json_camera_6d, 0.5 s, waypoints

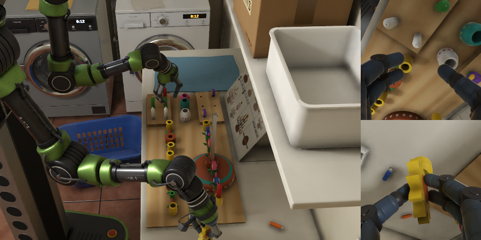R 75 322 1243, 12 67 73, -71 -46 54, 11, tips 0 -15 146, 12 11 146, -12 14 146. L -47 -94 1760, 1 76 65, 83 -37 42, 42, tips 0 30 145, 12 -29 146, -12 -29 147. Base. Camera 1233, 0 -75 -66
{"right": {"position": [0.075, 0.322, 1.243], "rotation": [-0.699, 0.581, -0.418, -0.706, -0.463, 0.537], "gripper": 0.011, "thumb": [0.000, -0.015, 0.146], "index": [0.012, 0.011, 0.146], "middle": [-0.012, 0.014, 0.146]}, "left": {"position": [-0.047, -0.094, 1.760], "rotation": [-0.557, -0.532, 0.638, 0.830, -0.370, 0.417], "gripper": 0.042, "thumb": [0.000, 0.030, 0.145], "index": [0.012, -0.029, 0.146], "middle": [-0.012, -0.029, 0.147]}, "base": [0.000, 0.000, 0.000]}

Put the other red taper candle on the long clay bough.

{"right": {"position": [0.075, 0.322, 1.243], "rotation": [-0.699, 0.581, -0.418, -0.705, -0.463, 0.537], "gripper": 0.000, "thumb": [0.000, 0.006, 0.136], "index": [0.012, -0.004, 0.140], "middle": [-0.012, -0.004, 0.137]}, "left": {"position": [-0.069, -0.166, 1.897], "rotation": [-0.750, -0.438, 0.497, 0.662, -0.494, 0.564], "gripper": 0.042, "thumb": [0.000, 0.030, 0.145], "index": [0.012, -0.029, 0.146], "middle": [-0.012, -0.029, 0.147]}, "base": [0.000, 0.000, 0.000]}
